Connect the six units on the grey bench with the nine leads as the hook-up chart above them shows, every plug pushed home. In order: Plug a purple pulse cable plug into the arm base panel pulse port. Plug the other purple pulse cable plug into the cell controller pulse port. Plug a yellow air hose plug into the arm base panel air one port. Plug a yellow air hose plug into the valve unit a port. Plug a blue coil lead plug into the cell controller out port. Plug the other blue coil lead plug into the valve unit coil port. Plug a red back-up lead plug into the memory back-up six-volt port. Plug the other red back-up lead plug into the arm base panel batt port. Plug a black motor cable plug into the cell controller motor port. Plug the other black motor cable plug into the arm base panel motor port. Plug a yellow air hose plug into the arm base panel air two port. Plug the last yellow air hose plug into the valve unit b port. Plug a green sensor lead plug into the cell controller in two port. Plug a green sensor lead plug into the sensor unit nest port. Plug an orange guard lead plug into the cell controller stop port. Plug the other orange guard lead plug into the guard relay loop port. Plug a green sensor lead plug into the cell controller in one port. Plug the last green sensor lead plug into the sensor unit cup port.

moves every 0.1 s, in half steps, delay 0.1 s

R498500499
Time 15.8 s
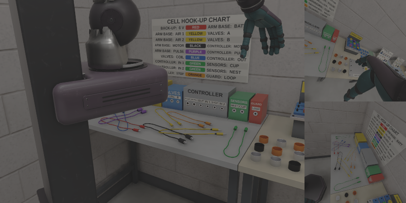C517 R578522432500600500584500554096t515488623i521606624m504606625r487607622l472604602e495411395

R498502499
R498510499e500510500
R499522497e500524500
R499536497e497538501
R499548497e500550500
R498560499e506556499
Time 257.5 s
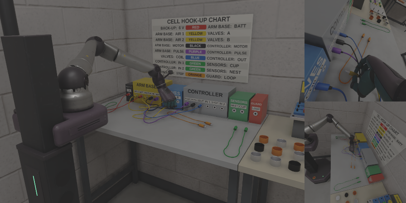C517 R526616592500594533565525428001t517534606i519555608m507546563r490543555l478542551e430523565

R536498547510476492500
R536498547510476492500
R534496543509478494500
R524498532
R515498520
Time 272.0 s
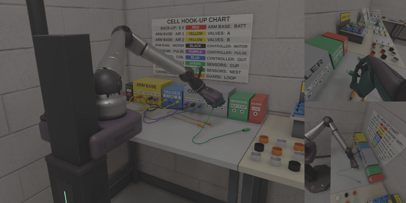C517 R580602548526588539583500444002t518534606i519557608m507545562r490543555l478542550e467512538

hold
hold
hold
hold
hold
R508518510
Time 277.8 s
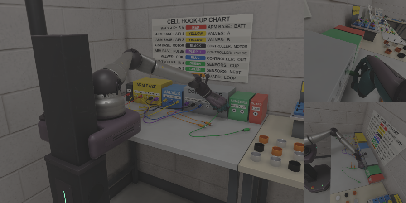C517 R594616568526589538583500444001t516535606i518558609m507545563r490543555l478542550e476538545

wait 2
R500496500500500500500t503516491i504483489
R501496498t501506497i501494497
Rt500499500i500501500
Rt500497500i500503500
Rt500495500i500505500
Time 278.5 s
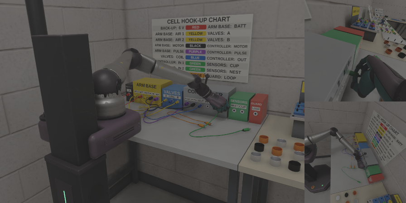C517 R594616568526588539582500443003t516534606i518559609m507545563r490543555l478542550e476538545

R499500497t500490501i499511499m500499505r500498504l501498502
Ri499508499m500499506r500499503l501498505
Rt501497500m500500506r500498507
Ri499500500m500500506r500499503l500499506
R499498497i500499500m500500505r500497504
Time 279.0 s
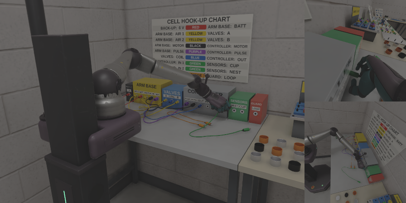C517 R594616568526588539583500444017t517525607i517568608m507544569r490541561l478540555e475537545

R499494494m500499504r500499503l501500504
R497476491r500499503l501500502
R495456482500504500500m500500501
R494440457500514500500r500500502
R497436427500528500500r500501501e472486502
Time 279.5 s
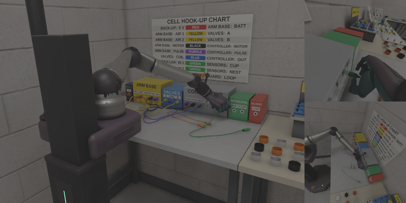C517 R593612567527588538582500443014t517526606i517568608m507544574r490539565l479539559e474534544

R512446401501540498500r500501501
R533460386501548498500
R553478381501550498500
R568492381500552500500
R571514384501554498500
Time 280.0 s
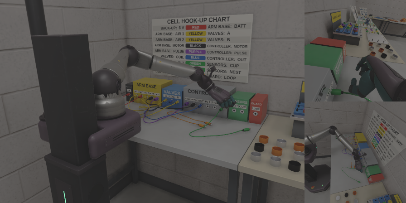C517 R598603547537588530563500423015t517526606i517568608m507544574r490540566l479539559e476537545

R569534390501554498500
R555566407501552498500
R540586428500546500500
R523590453500534500500
R512578472e532570486
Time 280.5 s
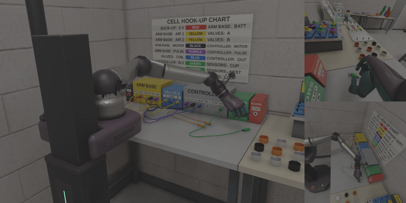C517 R610613528545588516533500406015t517526606i517568608m507544574r490540566l479539559e490552541

R503550485
R499526494500504500500
hold
hold
hold
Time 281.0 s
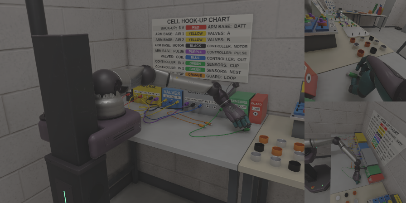C517 R611622526547588513527500404015t517526606i517568608m507544574r490540566l479539559e491558540

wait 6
R502512494500496500500
R504526491500492500500t500505500i500495500
R505536489
R503536492i501495500
R501524496i501495500
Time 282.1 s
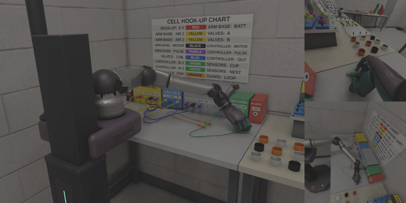C517 R612626525546588514530500405009t517530606i518564608m507544574r490540566l479539559e492559540

R499514497t500501500i501495500
Rt500502500i500495500
Rt500503500i500495500
R498500499t501500500i500499500
Rt501503499i501496498r500500499
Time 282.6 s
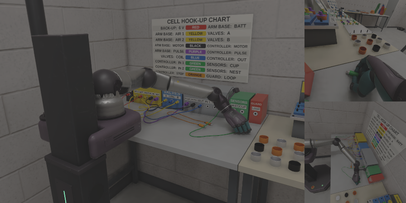C517 R612628524546588514530500405004t517532607i518558609m507544574r490540566l479539559e492560540

Rt501506497i502493496m500500497r500500497l500500497
Rt501508496i502491495l501500497
Rm500500497r500500497
Rt501508497m500500497r500500497l501501498
Rt500507497m500500497l500500498
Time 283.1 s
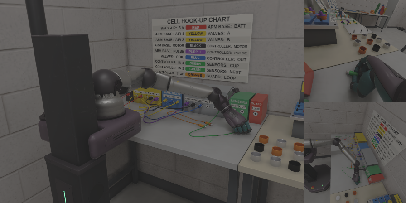C517 R612628525546588514530500405002t518534606i519557608m507544570r490540562l479539556e492560540

Rm500500497r500500497l500500498
R499486497t501512494i502487493m500500497r500500497l500500498
R499464497t502518490i503482488m500500497l500501498
R499434502500492500500m500500497r500501498l500501498
R495408507500478500500t502519489i504481487m500500497r500501498l500501498
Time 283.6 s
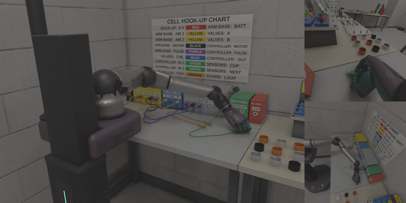C517 R612624525546588515531500405002t517534606i518557608m507544565r490540558l479540553e492558540

R487392518500464500500m500501498
R476386534499448502500t503519489m500501498r500501499l500501499e459374510
R463404560499440502500e453372504
R449438584499436502500e452382499
R445488593499438502500r499501499e466408493
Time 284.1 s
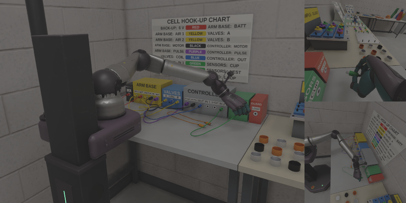C517 R607605533538588528560500420002t517534606i519557608m507545563r490541557l478541551e484535542

R450538589499440502500e493430485
R467566572497450501500e519460484
R489568558499464502500e531492487
R503548538500480500500
R507528522
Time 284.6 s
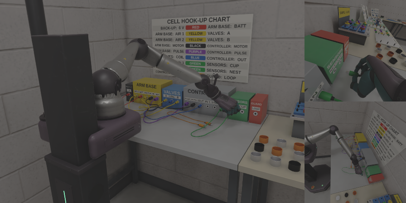C517 R601615549526589537582500442002t517534606i519557608m507545563r490542556l478542551e485527540

hold
hold
hold
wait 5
R506498509500504500500
R513498519500510500500
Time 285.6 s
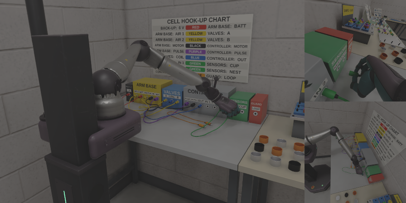C517 R601616550526589538582500443002t517534606i519557608m507545563r490542556l478542551e486529540

R519500528501514498500
R521500526501514498500
R515500520
R510498514
R506498509
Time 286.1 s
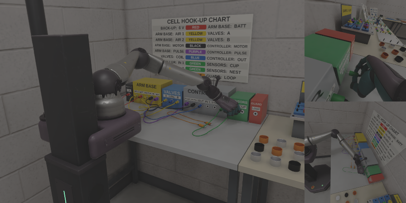C517 R605616555529588536578500437002t517534606i519557608m507545563r490542556l478542551e485539543

R505498506
R505498506
R504500505
R504498505
R503498507
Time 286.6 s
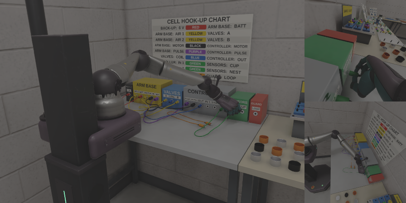C517 R606616556530588536578500437002t517534606i519557608m507545563r490542556l478542551e485540542

hold
hold
hold
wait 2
R501498506500502500500t504521488i504479486r500501500
R502498508500504500500t505522487i505478484
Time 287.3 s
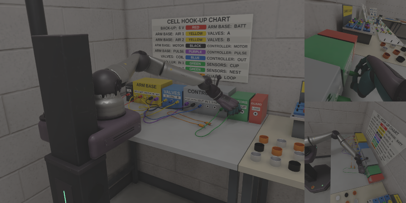C517 R606616557530588536578500437002t517534606i519557608m507545563r490542556l478542551e486541542

R504498512500506500500
R504496515t505522486
R506496516502504501500
R507496517
R506494519
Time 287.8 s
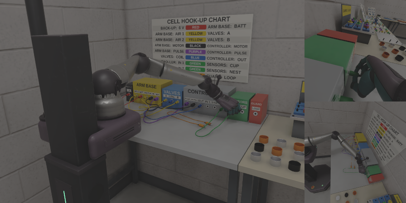C517 R606616558530589535575500434002t516534606i518557608m507545563r490543556l478542551e486544543

R505494521501500498500
R505496521
R505500518
R505500513
R508498513
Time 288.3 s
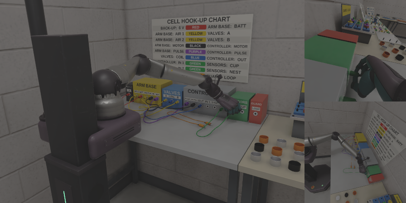C517 R607616559531589535575500433001t516535606i518557608m507545563r490543556l478542551e486545543

R508496513t504521487
R506494512
R504496505504494498500
R499498497506490495500
R499498497
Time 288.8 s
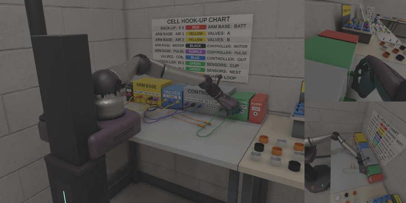C517 R607616559531588536575500434001t515535606i518557608m507545563r490543556l478542551e486543542

R499498497
hold
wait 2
Rt503517490i504483489
R498496499t501506497i501493497
Rt500499500i500501500
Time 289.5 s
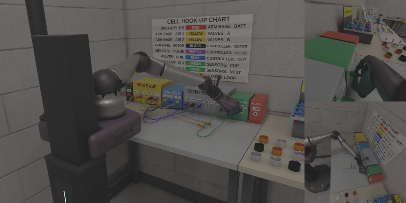C517 R607616559531587538577500437002t516534606i518557609m507545563r490543556l478542551e486542542

R498492496t500497500i500503500
R495476494500502500500t500495500i500505500
R488458486502508501500t501498499i500503499m500499503r500499502l500499501
R472444478503528502500t500496500i499505499m500499505r500499504l500499503
R454442468504548505500t501499500m500498507l500499503
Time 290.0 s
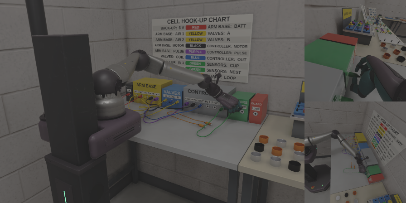C517 R606611557533587538575501434008t516530606i518563608m507544565r490542558l478541552e483539543

R436448470505566506500m500500506
R423458474505578506500m500500506r500498504l501498503e439546518
R415472482507584505500t501500500l501498503
R409482490507586505500m499500503r500498504l501499503
R405496497508586503500r500500502
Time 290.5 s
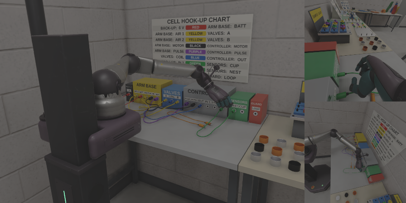C517 R592604553545587523534507406010t517529606i517565608m507543573r490540563l479538557e472545546

R407506501508586503500r500500502l501500502
R414524501508586503500l500500502
R426538502509586501500i500499500
R441560498509584501500e553540490
R455578498507578500500r500501501
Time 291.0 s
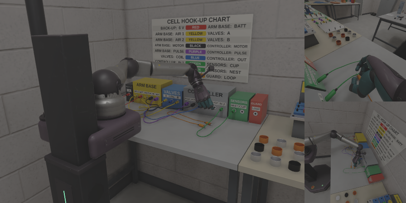C517 R576608552551586500478513403010t517529606i517565608m506543574r490540565l478539559e473550546

R471580497504560501500
R482574495504540501500
R491550496
hold
hold
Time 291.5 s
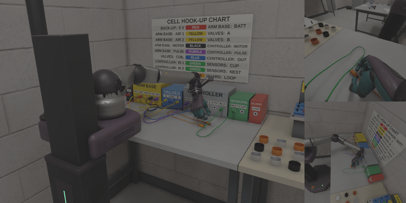C517 R572621552549586488452516414010t517529606i517565608m506543574r490540566l478539560e481557544

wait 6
R501498496
hold
hold
hold
R500514490500502500500
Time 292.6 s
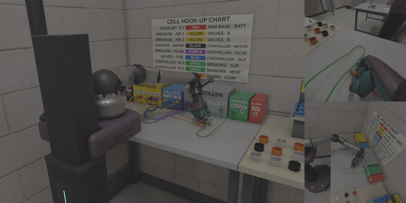C517 R572621552549586488452516414010t517529606i517565608m506543574r490540566l478539560e481557544

R499528484500504500500t500505500i501495500
R499540484
R498538489500504500500i501495500
R499526494i500495500
Rt500501500i500495500
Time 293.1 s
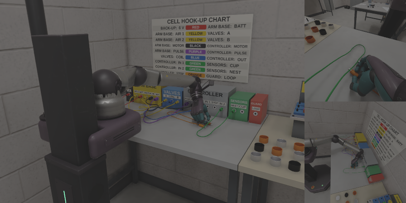C517 R572627550549586487450516415004t518533606i518560608m506543574r490540566l478539560e482560544

R501506498t500498500i500498499
Rt500501498i501497497m500500499r500500498l501501498
R501504498t500504498i501496497m501500497r500500497
Rt500506498i501494498l501500497
Rt500506498i501493498m500500497r500500497l500500497
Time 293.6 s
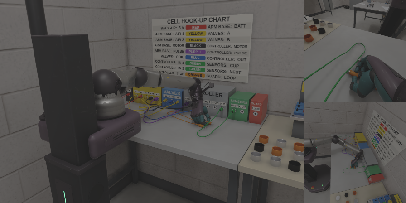C517 R572628550549586487450516415003t518533606i519558607m506543572r490541564l479540558e482560543

Rt500506497i501493497m500500497r500500497
Rt500507497i501493496m500500497r500500497l500500498
Rm500500497r500500497l501501498
hold
Rm500500497r500501497l500501498
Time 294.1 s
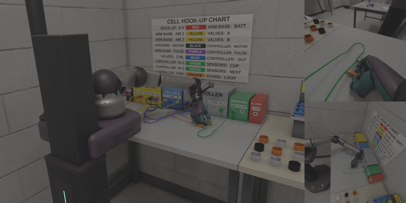C517 R572628550549586487450516415002t518534606i518558608m506543567r490540560l479540554e482560543

R489496495t501509495i502490494
R471484489500498500500t501510495m500501498
R462466488496488502500t501511495i502489494m500501500r500501500
R464446489492470504500t501512494i502488493e423480520
R477432494487452505500t501510495i502489494m500501500r500501499l500501499e418480516
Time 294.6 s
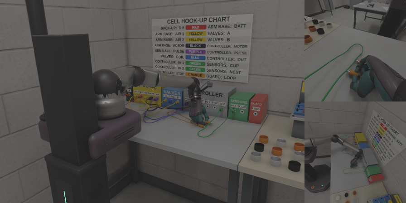C517 R568625549549586488452515413002t518534606i518558608m506544565r490541558l479541553e475557546

R491424499483436507500t501508496i502491495m500501498e418478513
R501422503478428507500r499501498e417476508
R508422506477424506500e419478505
R514428512474422502500t501510495i502489494l500500499
R520438516475420497500t501512494i502487493
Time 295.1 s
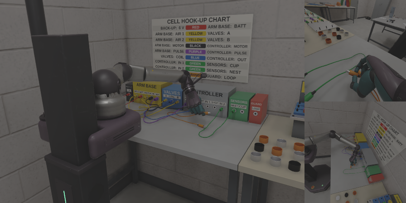C517 R567611550548588499494502400002t518534606i519558608m506545563r490543556l478542552e458553547

R526454525476420496500t501514493i503486491
R535470534476420493500t502516491i503484489
R540494540477422491500t502517490i500483488
R539514542478420490500t503518490
R534536536480422486500t503518489i504482488
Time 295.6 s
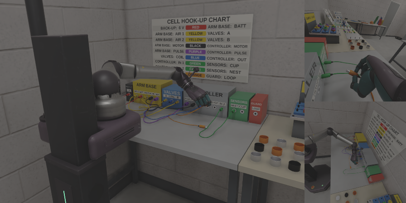C517 R573604556548587510546485412002t517534606i518557608m507545563r490543556l478542551e450551547

R528554529481424485500t503519489
R524560524486434485500
R523558526491452489500
R518542523496472492500
R511526515
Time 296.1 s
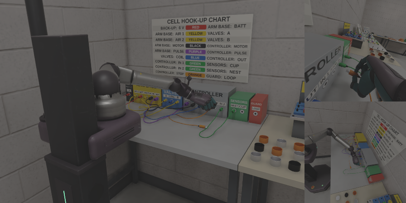C517 R578613563547585522577472443002t517534606i519557609m507545563r490543556l478542551e448555547

R507512505t502515491i503485490m500500499r500501499
Rt502510494i502490493l500501499
Rt502508496i502491495
R501500498
Rl501500501
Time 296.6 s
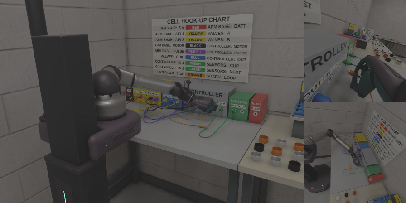C517 R580616565548585524579470446002t518534606i519557609m507545562r490543555l478543550e449557547

hold
hold
hold
R509498508490502508500e519502501
R513496519480506515500e538502502
R519494528471508521500
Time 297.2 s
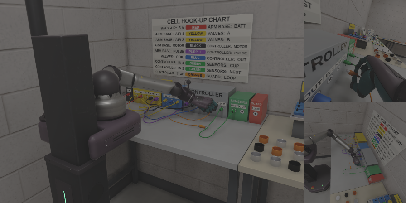C517 R580616566547586521579470446002t518534606i520557609m507545562r490544556l478542551e451557547

R518494527471508521500
R515494520480506515500t501511495i501489493
R511494512t501512494i501488492
R507498507t501508496i500491494
R505498506
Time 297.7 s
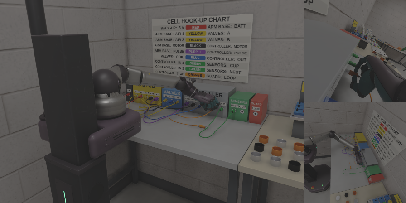C517 R583616570538592506580471447002t518534606i521557609m507545562r490544556l478542551e459556547

R505498506
R505498503
R505498503
R504498505
Rt501511494i502490493
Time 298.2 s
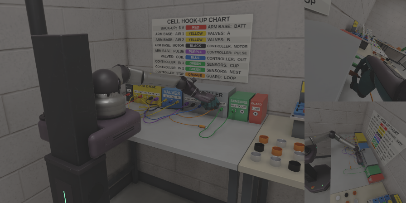C517 R583615571538592506580471447002t518534607i518557608m507545562r490544556l478542551e461557547

Rt502513493i503488492
Rt502515492i503486491
R502500501t503516491i504485490
Rt503518489i504483488
Rt503519489i504482488
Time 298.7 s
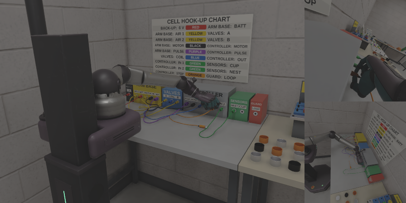C517 R584615571538592506580471447002t517534606i518557608m507545562r490544556l478542551e461557547

R502498504500500500500t504521487i505480486
R503498507500502500500t504522486i505480485
R505498511500504500500
R506498512500506500500
R505498513
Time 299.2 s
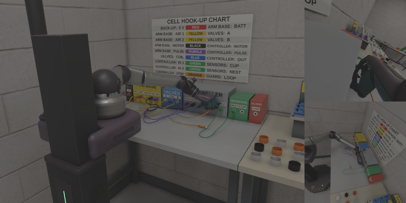C517 R584616572538592505579471446002t517534606i518557608m507545562r490544556l478542551e462558547

R507498515
R507498517500502500500
R506496519
R505498521
R505500518
